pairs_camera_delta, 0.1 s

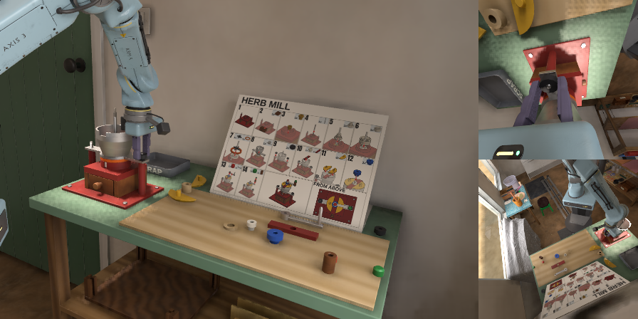R -259 -14 996, -7 95 30, -41 24 -88, 27. Base. Camera 429, 7 -95 -30

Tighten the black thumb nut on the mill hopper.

position x=-4 y=-1 z=+3 rotation rx=-1.9 ry=+24.2 rz=+7.7 grip=-27 | base forward=+0 left=+0 turn_left=+0.0
